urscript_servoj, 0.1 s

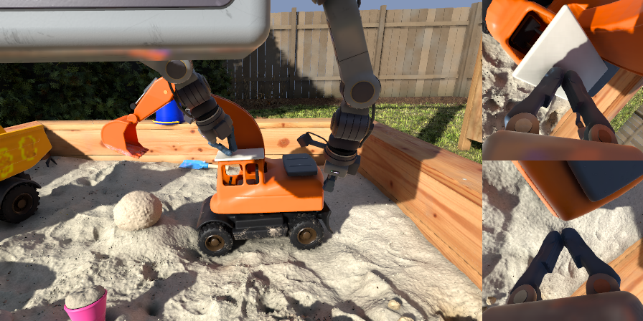R joints 100 14 -22 94 -27 18 -83, 406 -363 182, 43 2 -90, 83 -40 39, 0. L joints 89 -16 51 55 27 -2 22, 475 -127 259, 37 -42 -83, 35 -76 54, 0. Torso joints 12. Base. Camera -226 -127 446, 95 -4 -30, -4 -100 -2
servoj([1.7447, 0.2391, -0.3852, 1.6335, -0.4794, 0.3156, -1.4460]) # right
rq_move(255) # right
servoj([1.5619, -0.2846, 0.8863, 0.9679, 0.4712, -0.0320, 0.3757]) # left
rq_move(255) # left
set_torso([0.012])
set_base([0.000, 0.000, 0.0000])

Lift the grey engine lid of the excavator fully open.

servoj([1.6978, 0.3837, -0.4518, 1.2945, -0.7288, -0.0048, -1.5517]) # right
servoj([1.5459, -0.2904, 0.8780, 0.9521, 0.4640, -0.0299, 0.3713]) # left
